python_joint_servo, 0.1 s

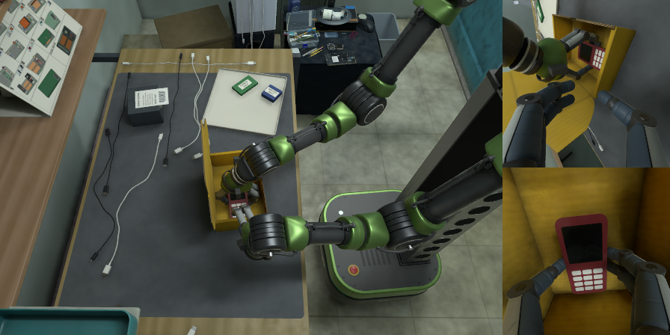R joints -28 23 73 -19 -60 -150, 619 33 825, 0 0 -100, -100 -4 0, 55, tips 0 -37 145, 12 35 147, -12 35 147. L joints 5 18 96 9 -105 -78, 617 151 938, 28 -72 -64, -8 64 -76, 33, tips 0 26 145, 12 -25 147, -12 -24 147. Torso joints 637. Base. Camera 610 546 1890, -3 -51 -86, -100 8 -1
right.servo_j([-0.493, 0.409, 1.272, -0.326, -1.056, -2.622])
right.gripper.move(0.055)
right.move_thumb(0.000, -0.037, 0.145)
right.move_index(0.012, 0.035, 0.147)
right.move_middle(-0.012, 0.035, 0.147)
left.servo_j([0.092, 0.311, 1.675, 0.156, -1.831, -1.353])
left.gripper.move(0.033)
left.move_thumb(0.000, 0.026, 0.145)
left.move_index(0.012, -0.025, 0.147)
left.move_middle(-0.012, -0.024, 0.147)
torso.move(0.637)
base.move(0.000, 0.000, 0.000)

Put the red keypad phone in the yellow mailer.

right.servo_j([-0.493, 0.407, 1.261, -0.327, -1.044, -2.620])
right.gripper.move(0.040)
right.move_thumb(0.000, -0.024, 0.143)
right.move_index(0.012, 0.024, 0.145)
right.move_middle(-0.012, 0.023, 0.145)
left.servo_j([0.112, 0.340, 1.638, 0.214, -1.872, -1.317])
left.move_thumb(0.000, 0.025, 0.145)
left.move_middle(-0.012, -0.025, 0.147)
